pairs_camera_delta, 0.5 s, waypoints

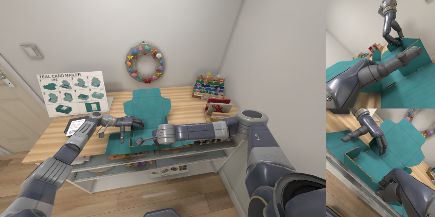R -31 202 618, 1 81 58, -29 -55 78, 0, tips 16 40 124, 21 53 126, 4 51 125, -13 49 121, -28 49 109. L -174 141 726, 46 60 65, -87 45 20, 61, tips 123 -19 41, 21 -95 125, 4 -95 125, -13 -91 122, -33 -91 108. Base. Camera 1430, 0 -74 -67

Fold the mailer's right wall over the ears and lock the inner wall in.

R: position x=+0 y=+0 z=+0 rotation rx=-0.1 ry=+0.0 rz=+0.0 thumb thumb_x=+0 thumb_y=+28 thumb_z=-13 index index_x=-2 index_y=-20 index_z=-10 middle middle_x=+1 middle_y=-4 middle_z=-2 ring ring_x=+0 ring_y=-2 ring_z=-1 little little_x=+0 little_y=+1 little_z=+0 | L: position x=+3 y=+21 z=-11 rotation rx=+0.1 ry=+0.1 rz=+0.0 grip=+1 thumb thumb_x=+0 thumb_y=+0 thumb_z=+0 index index_x=+0 index_y=+0 index_z=+0 middle middle_x=+0 middle_y=+0 middle_z=+0 ring ring_x=+1 ring_y=+0 ring_z=+0 little little_x=+0 little_y=+0 little_z=+0 | base forward=+0 left=+0 turn_left=+0.0
